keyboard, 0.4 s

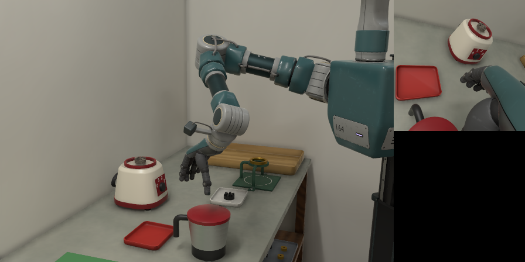R -7 402 1062, -11 99 -7, -52 0 86, 96, tips 15 -15 121, 21 107 123, 4 107 124, -12 107 121, -29 105 102. Base. Camera 579, 0 23 97, 100 0 0

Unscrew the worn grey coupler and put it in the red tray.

> a50 r25 w82 i1 e19 l3 x18 thumb 1 11 3 index 0 -14 0 middle 0 -16 0 ring 0 -16 0 little 1 -10 4
